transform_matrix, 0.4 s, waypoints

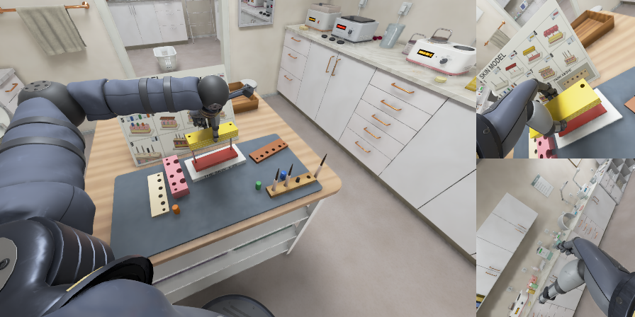R 375 -474 523, 98 -20 0, -20 -97 -11, 96, tips 15 -12 123, 21 106 124, 4 106 125, -13 107 122, -28 104 102. L 534 322 163, 0 0 -100, -62 -78 0, 48, tips 15 -15 125, 24 -78 126, 6 -78 125, -10 -42 56, -22 -42 51. Base. Head 25 47. Camera 123 34 557, 62 29 -73, 42 -91 0
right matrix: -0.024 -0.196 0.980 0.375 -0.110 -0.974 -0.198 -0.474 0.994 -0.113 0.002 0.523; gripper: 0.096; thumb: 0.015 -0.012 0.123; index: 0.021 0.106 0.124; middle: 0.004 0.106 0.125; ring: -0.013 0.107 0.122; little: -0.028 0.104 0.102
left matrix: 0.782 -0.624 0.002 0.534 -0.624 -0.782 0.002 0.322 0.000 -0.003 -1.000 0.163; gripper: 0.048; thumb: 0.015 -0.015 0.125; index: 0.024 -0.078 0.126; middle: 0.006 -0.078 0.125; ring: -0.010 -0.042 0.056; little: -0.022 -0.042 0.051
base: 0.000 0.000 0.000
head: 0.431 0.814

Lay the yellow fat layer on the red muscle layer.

right matrix: -0.024 -0.196 0.980 0.375 -0.110 -0.974 -0.198 -0.475 0.994 -0.113 0.002 0.523
left matrix: 0.787 -0.617 0.013 0.532 -0.617 -0.787 0.007 0.321 0.005 -0.014 -1.000 0.153; gripper: 0.033; thumb: 0.018 -0.047 0.117; index: 0.023 -0.061 0.123; middle: 0.005 -0.062 0.120; ring: -0.011 -0.042 0.056; little: -0.021 -0.041 0.052
head: 0.428 0.814
